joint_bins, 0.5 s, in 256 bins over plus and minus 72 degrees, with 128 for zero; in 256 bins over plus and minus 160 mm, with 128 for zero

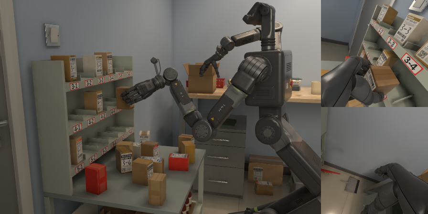R joints -7 126 20 127 91 -50 58, 417 -283 1069, 0 0 -100, 100 0 0, 96, tips 15 -12 123, 21 106 124, 4 106 125, -13 107 122, -28 104 102. L joints 34 13 -2 114 -36 -93 105, 555 400 1027, 86 18 -47, 21 -98 1, 49, tips 15 -13 125, 21 -76 125, 4 -77 125, -13 -77 121, -28 -90 109. Torso joints 266. Base. Camera -276 1476 1237, 51 -84 -19, -86 -51 -1

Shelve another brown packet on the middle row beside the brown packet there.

128 128 128 128 128 128 128 255 128 128 128 128 128 128 128 128 128 128 128 128 128 128 128 131 129 125 125 127 126 131 90 128 128 128 128 128 128 128 128 128 128 128 128 128 128 128 128 128 128 128
